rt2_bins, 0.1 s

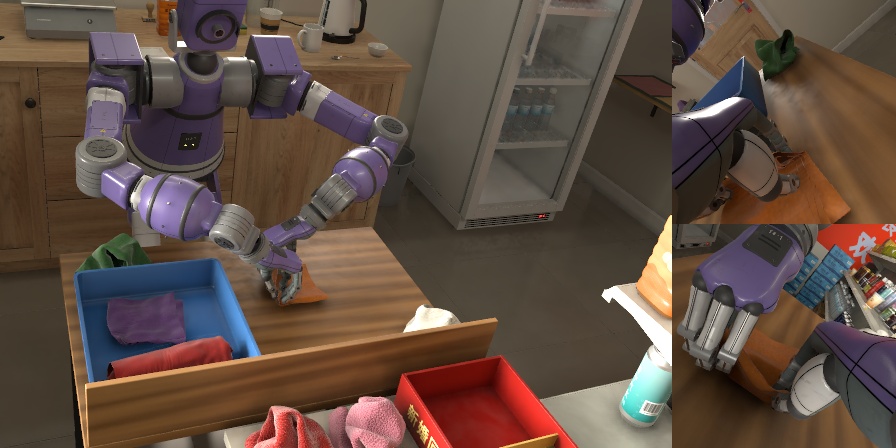R 565 76 31, 0 11 -99, 1 99 11, 0, tips 14 35 125, 19 50 125, 5 49 125, -13 47 121. L 469 92 18, 11 -12 -99, 1 99 -12, 19, tips 16 -30 124, 21 -64 125, 4 -64 125, -13 -64 122. Base. Camera 1634 -404 927, -75 41 -52, 39 91 16

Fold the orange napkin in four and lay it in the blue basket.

0 128 128 128 128 128 128 255 128 128 128 128 128 128 128 128 128 128 128 128 128 128 128 128 128 128 237 128 124 126 128 130 126 128 130 127 128 128 128 128 128 128
